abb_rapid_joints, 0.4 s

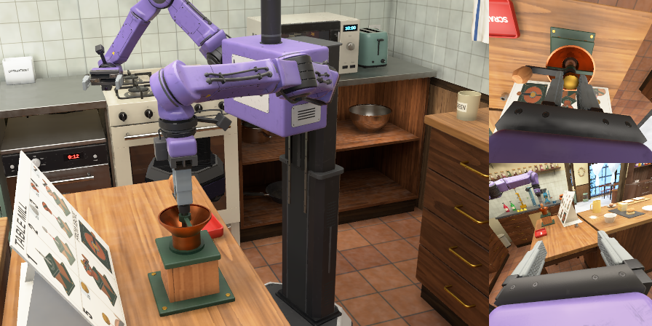R joints 152 27 -38 105 113 -118 74, 467 -367 242, 48 88 -7, 88 -48 1, 94. L joints 114 42 57 37 75 117 113, 613 500 213, 0 0 -100, 31 95 0, 28. Torso joints 765. Base. Camera 1027 1376 650, -50 -79 -36, -84 54 -2
T_ROB_R: MoveAbsJ [151.6,27.0,-38.4,105.4,113.1,-118.1,73.9], vmax, fine, tool0;
T_ROB_R: g_MoveTo 94.0;
T_ROB_L: MoveAbsJ [114.3,41.7,56.7,36.6,74.9,116.7,113.4], vmax, fine, tool0;
T_ROB_L: g_MoveTo 27.6;
Set_torso [765.4];
Set_base [0.0,0.0,0.0];

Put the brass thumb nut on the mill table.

T_ROB_L: MoveAbsJ [114.0,41.8,58.1,36.7,73.4,117.2,150.4], vmax, fine, tool0;
T_ROB_L: g_MoveTo 0.5;
